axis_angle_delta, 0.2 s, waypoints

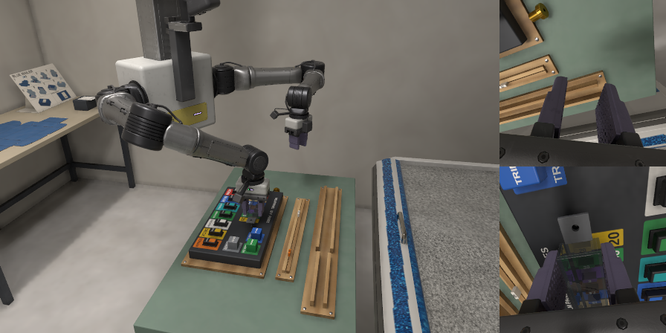R 486 -55 70, 1 0 -100, -86 -51 0, 37. L 419 251 179, 0 0 -100, 0 100 0, 33. Base. Camera 1185 -758 705, -64 63 -44, 71 70 -2

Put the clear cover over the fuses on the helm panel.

right position: 0.0 0.0 -0.3; gripper: 3.4
left position: 0.0 0.0 0.0
